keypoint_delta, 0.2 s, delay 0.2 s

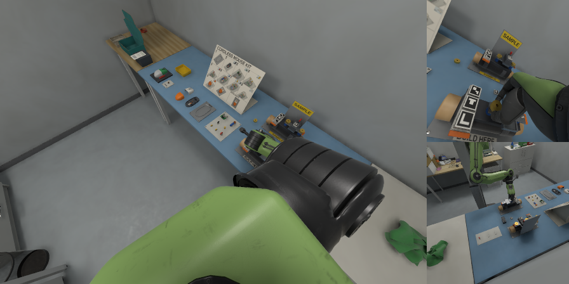R 251 676 335, 2 100 1, 88 -2 48, 11, tips 13 29 124, 16 66 126, 7 45 70, -10 42 62. Base. Camera 809, 0 88 48, 100 0 0

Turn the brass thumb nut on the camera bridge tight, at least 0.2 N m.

R500500501495499497503499501t490501500i511501500m500500499r500500500 B500500500
